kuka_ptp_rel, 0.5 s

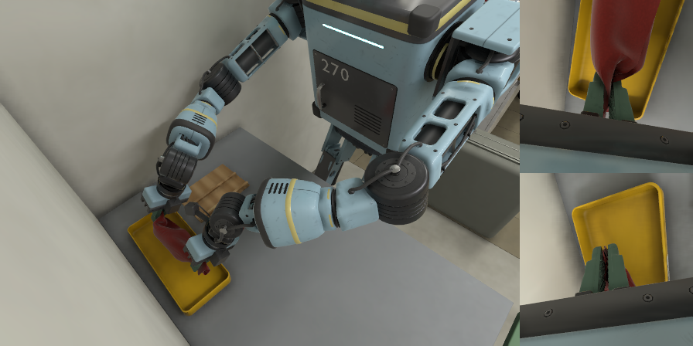R joints 75 10 -66 57 28 -80 135, 661 -152 86, 43 -25 -87, -90 -4 -44, 7. L joints 91 13 -100 60 72 -46 -35, 650 41 85, 43 -25 -87, -90 -4 -44, 8. Torso joints 493. Base. Camera 711 413 772, -39 -54 -74, -77 64 -6

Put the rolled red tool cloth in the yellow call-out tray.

R: PTP_REL {A1 0.72, A2 -0.51, A3 -0.26, A4 -3.51, A5 -0.92, A6 2.76, A7 -0.61}
R: GRIP(6.4)
L: PTP_REL {A1 -0.66, A2 -2.94, A3 0.41, A4 -5.24, A5 0.41, A6 1.93, A7 -2.75}
L: GRIP(4.1)
